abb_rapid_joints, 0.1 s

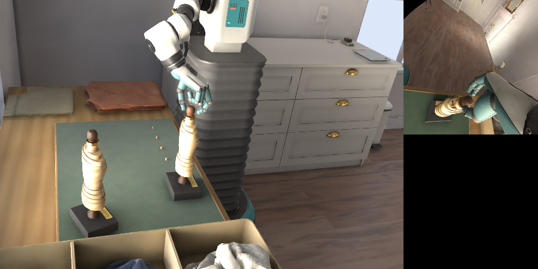R joints 60 24 66 53 -111 -58, 589 -330 307, 0 0 -100, 41 91 -1, 31, tips 15 24 124, 24 70 125, 6 70 125, -10 40 66, -22 39 59. Torso joints 382. Base. Camera 1642 -700 822, -82 32 -47, 30 95 11
MoveAbsJ [60.1,23.6,65.5,53.4,-111.5,-58.5], vmax, fine, tool0;
g_MoveTo 31.4;
Set_thumb [15.1,23.6,124.3];
Set_index [23.8,70.1,125.1];
Set_middle [6.1,69.9,125.5];
Set_ring [-9.8,39.9,65.6];
Set_little [-21.6,39.5,59.3];
Set_torso [381.8];
Set_base [0.0,0.0,0.0];

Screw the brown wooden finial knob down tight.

MoveAbsJ [60.7,23.5,64.3,53.7,-112.4,-60.4], vmax, fine, tool0;
g_MoveTo 31.6;
Set_thumb [15.1,23.8,124.2];
Set_index [23.6,70.3,125.4];
Set_middle [6.1,70.5,124.8];
Set_ring [-9.8,40.0,65.5];
Set_little [-21.3,39.4,58.6];
Set_base [0.1,0.0,0.0];
